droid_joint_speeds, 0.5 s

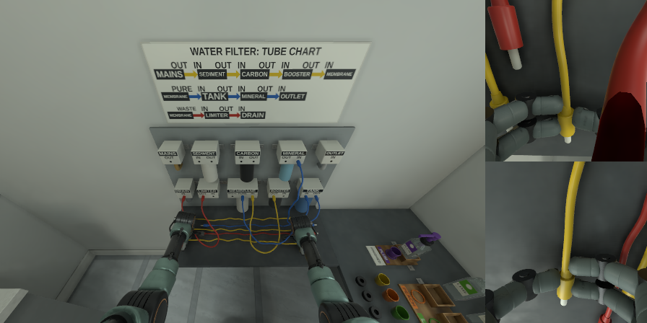R joints 11 0 67 -13 -74 -3, 482 -284 6, 7 -21 -98, 99 11 5, 6, tips 0 -13 129, 12 10 129, -12 11 131. L joints 15 0 61 -13 -73 -3, 500 287 4, 6 21 -98, -99 11 -4, 6, tips 0 13 129, 12 -10 129, -12 -11 131. Torso joints 891. Base. Head 0 41. Camera 140 0 861, 75 0 -66, 0 -100 0

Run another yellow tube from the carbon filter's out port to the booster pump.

[-0.55, 0.00, 0.69, 0.00, -0.14, -0.04, 1.00, 0.000, -0.009, 0.009, 0.000, 0.008, 0.007, 0.000, 0.006, 0.006, -0.67, 0.00, 0.86, 0.01, -0.19, -0.04, 1.00, 0.000, 0.002, 0.002, 0.000, 0.001, 0.001, 0.000, -0.001, 0.002, 0.000, 0.000, 0.000, 0.000, 0.00, 0.00]
